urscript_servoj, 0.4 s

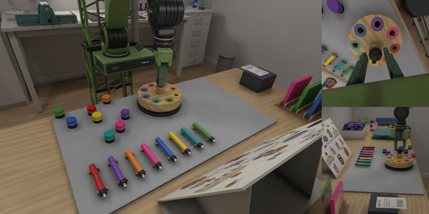R joints 7 26 123 0 31 -71, 675 -79 107, 0 0 -100, -90 44 0, 42. Torso joints 575. Base. Camera 1202 -453 442, -66 48 -57, 55 83 6
servoj([0.1269, 0.4472, 2.1451, -0.0039, 0.5482, -1.2412])
rq_move(152)
set_torso([0.575])
set_base([0.000, 0.000, 0.0000])

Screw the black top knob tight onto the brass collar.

servoj([0.1271, 0.4469, 2.1455, -0.0020, 0.5475, -1.9042])
